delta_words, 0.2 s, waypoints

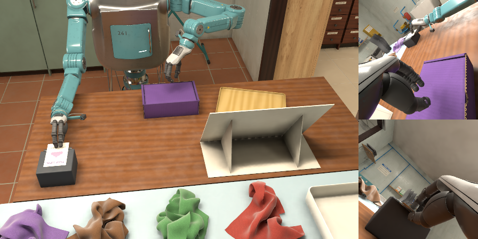R -437 946 1010, 10 50 -86, 6 -86 -50, 5, tips 15 37 125, 21 58 125, 4 56 126. L -28 884 1365, -6 100 -7, 63 9 77, 24, tips 15 -27 124, 21 -66 125, 4 -66 125. Base. Camera 1866, 0 63 77, 100 0 0

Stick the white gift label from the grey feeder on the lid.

R right 0 close 5t500505500i500495500m500495500 L open 1t500500500i500500500m500500500 B500500500
